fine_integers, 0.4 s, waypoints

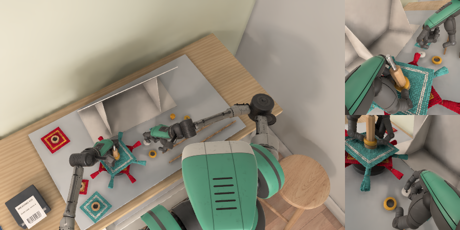R 431 3 856, -11 27 -96, 93 38 0, 27, tips 16 18 107, 16 75 108, 6 44 74, -10 40 66, -21 39 60. L 468 165 886, -29 -28 -92, -71 71 1, 18, tips 18 -24 106, 18 -69 107, 6 -46 62, -10 -43 55, -22 -41 51. Base. Camera -45 374 2261, 35 -33 -88, -57 -82 8
43104,268,85575,-16118,-23909,-2408,2662,1592,1798,10691,1612,7543,10806,610,4377,7422,-956,4015,6585,-2125,3912,5965,46823,16492,88553,10562,-25383,2135,1842,1758,-2379,10611,1754,-6883,10721,607,-4559,6220,-979,-4319,5547,-2177,-4146,5078,0,0,0

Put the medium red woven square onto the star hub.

43090,279,85585,-16118,-23912,-2411,2720,1587,1792,10697,1577,7544,10796,611,4378,7434,-964,4011,6542,-2106,3914,5975,49473,18905,93086,11101,-25162,2250,2603,1660,-1831,10610,1650,-7511,10724,607,-4329,7065,-972,-4156,6065,-2085,-3923,5594,-13,-6,-1
